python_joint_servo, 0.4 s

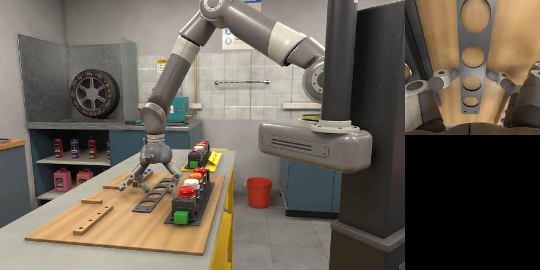R joints -28 49 7 102 -20 35 -14, 510 299 23, 0 0 -100, 67 74 -1, 59, tips 0 -42 166, 30 125 157, 0 40 169, -30 125 157. Torso joints 860. Base. Camera -387 689 369, 83 -54 -15, -55 -84 -1
arm.servo_j([-0.489, 0.851, 0.124, 1.784, -0.345, 0.608, -0.253])
arm.gripper.move(0.059)
arm.move_thumb(0.000, -0.042, 0.166)
arm.move_index(0.030, 0.125, 0.157)
arm.move_middle(0.000, 0.040, 0.169)
arm.move_ring(-0.030, 0.125, 0.157)
torso.move(0.860)
base.move(0.000, 0.000, 0.000)

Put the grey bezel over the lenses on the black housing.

arm.servo_j([-0.488, 0.859, 0.125, 1.787, -0.343, 0.588, -0.252])
arm.gripper.move(0.047)
arm.move_thumb(0.000, -0.037, 0.159)
arm.move_index(0.030, 0.124, 0.156)
arm.move_middle(0.000, 0.034, 0.161)
arm.move_ring(-0.030, 0.124, 0.156)
